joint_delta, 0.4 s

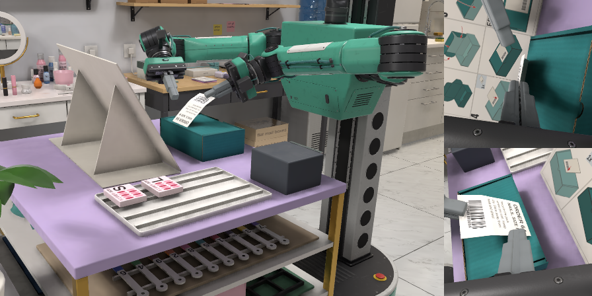R joints 85 36 -76 91 -70 55 -30, 666 -24 137, 14 77 -63, 98 -19 -1, 0. L joints 103 39 -102 128 -150 64 9, 597 49 140, 83 -34 -43, -46 -1 -89, 0. Torso joints 521. Base. Camera 1355 1117 406, -57 -76 -30, -80 59 3

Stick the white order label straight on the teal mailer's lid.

R574386406439411576633501 L462499487522445522525500 T501 B500500500
